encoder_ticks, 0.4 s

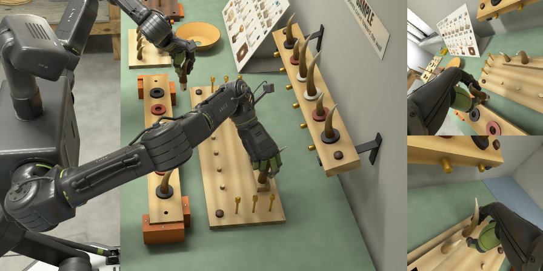R joints 115 -1 -119 64 91 -90 120, 597 -42 78, 8 5 -100, 50 -86 0, 38, tips 15 20 124, 24 73 125, 6 73 125, -10 40 66, -21 39 60. L joints 146 50 -123 122 91 -98 110, 409 276 166, 0 0 -100, -63 -78 0, 9, tips 14 -35 124, 24 -58 125, 7 -60 125, -10 -43 56, -22 -42 51. Torso joints 298. Base. Camera 305 -970 1089, 10 72 -69, 99 -12 2
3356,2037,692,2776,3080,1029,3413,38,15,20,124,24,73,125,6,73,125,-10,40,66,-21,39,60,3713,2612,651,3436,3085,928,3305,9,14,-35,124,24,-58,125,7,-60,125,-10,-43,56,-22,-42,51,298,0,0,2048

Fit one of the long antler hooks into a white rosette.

3355,2037,692,2776,3080,1029,3414,38,15,20,124,24,74,125,6,73,125,-10,40,65,-21,39,60,3758,2580,583,3428,3227,803,3607,0,19,-61,112,21,-44,119,6,-46,118,-10,-43,56,-22,-42,51,299,0,0,2048
